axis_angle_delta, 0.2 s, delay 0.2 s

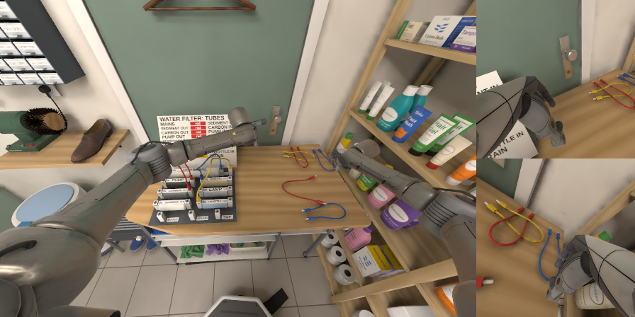R 782 -485 899, 0 0 -100, 100 -8 0, 11, tips 17 31 122, 18 70 123, 7 47 80, -11 44 71. L 791 -54 1036, -1 -36 -93, -100 -3 3, 20, tips 16 -26 122, 17 -76 123, 7 -47 80, -11 -44 71. Base. Head 3 43. Camera 140 3 1534, 72 5 -69, 6 -100 0

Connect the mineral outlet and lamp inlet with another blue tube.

right position: 0.3 -0.2 -4.2; rotation: -0.06 0.03 -1.00 4.1; gripper: 1.1; thumb: 0.0 0.0 0.0; index: 0.0 -0.1 0.0; middle: 0.0 0.0 0.0; ring: 0.0 0.0 0.0
left position: 0.0 0.0 0.0; gripper: 2.0; thumb: 0.0 0.0 0.0; index: -0.1 -0.1 0.0; middle: 0.0 0.0 0.0; ring: 0.0 0.0 0.0
base: 0.0 0.0 0.0
